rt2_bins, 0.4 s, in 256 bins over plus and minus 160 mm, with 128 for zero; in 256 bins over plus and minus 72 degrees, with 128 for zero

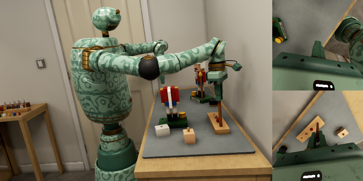R 604 -267 970, 0 0 -100, -49 -87 0, 12. L 349 100 990, 0 0 -100, -97 -25 0, 0. Base. Camera 434 -1159 1255, -20 95 -23, 97 17 -15

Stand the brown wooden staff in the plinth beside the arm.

0 123 137 161 128 129 129 255 128 128 128 128 128 128 255 128 128 128
